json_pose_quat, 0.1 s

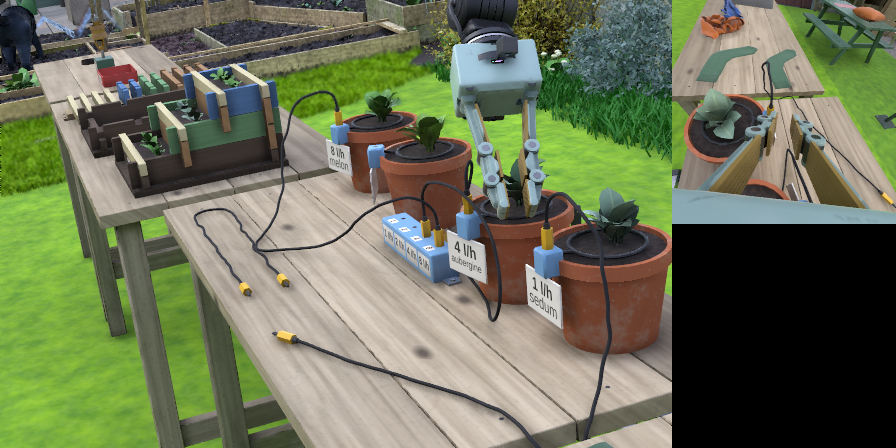R 790 401 207, 26 72 -65, 95 -29 6, 26. Base. Camera 1406 1619 686, -27 -90 -34, -94 32 -12
{"arm": {"position": [0.790, 0.401, 0.207], "rotation": [0.229, -0.722, -0.548, -0.354], "gripper": 0.026}, "base": [0.000, 0.000, 0.000]}

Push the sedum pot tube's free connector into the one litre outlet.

{"arm": {"position": [0.819, 0.386, 0.208], "rotation": [0.161, -0.715, -0.582, -0.352]}}
